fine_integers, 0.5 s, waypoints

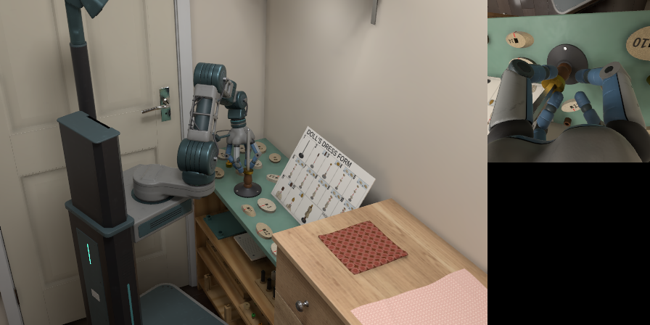R 464 -44 96, -6 -25 -97, 90 40 -16, 47, tips 0 -37 157, 28 0 155, 0 29 154, -27 0 152. Base. Camera -1000 -1467 1300, 62 60 -50, 70 -71 0
46370,-4421,9620,16363,25596,-3775,4697,0,-3744,15660,2810,0,15470,0,2853,15447,-2697,0,15233,0,0,0

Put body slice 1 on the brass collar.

46864,-3184,14244,16306,25847,-3361,9857,0,-5903,15759,5850,0,15771,0,5853,15747,-5898,0,15744,-4,0,-4
